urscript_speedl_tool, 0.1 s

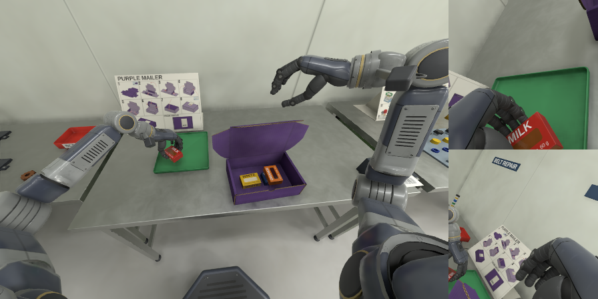R 146 173 370, -53 81 25, -64 -57 52, 26, tips 15 26 124, 21 68 125, 4 68 125, -13 69 122, -28 71 109. L -222 464 451, 0 100 1, -70 1 -72, 46, tips 16 -15 124, 21 -76 125, 4 -75 125, -12 -75 122, -28 -72 110. Base. Head -6 45. Camera 1333, 0 70 71, 100 0 0

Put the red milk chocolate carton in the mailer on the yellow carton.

speedl(in_tool([0.000, 0.000, 0.000, 0.00, 0.00, 0.00]), a=5) # right
rq_move(185) # right
set_thumb([0.000, 0.000, 0.000]) # right
set_index([0.000, 0.000, 0.000]) # right
set_middle([0.000, 0.000, 0.000]) # right
set_ring([0.000, 0.000, 0.000]) # right
set_little([0.000, 0.000, 0.000]) # right
speedl(in_tool([0.263, -0.002, -0.050, 0.08, -0.10, -0.36]), a=5) # left
rq_move(174) # left
set_thumb([-0.011, 0.000, -0.002]) # left
set_index([0.000, 0.000, 0.000]) # left
set_middle([0.000, 0.000, 0.000]) # left
set_ring([0.000, 0.000, 0.000]) # left
set_little([0.000, 0.000, 0.000]) # left
set_base([0.000, 0.000, 0.00])
set_head([0.00, 0.00])
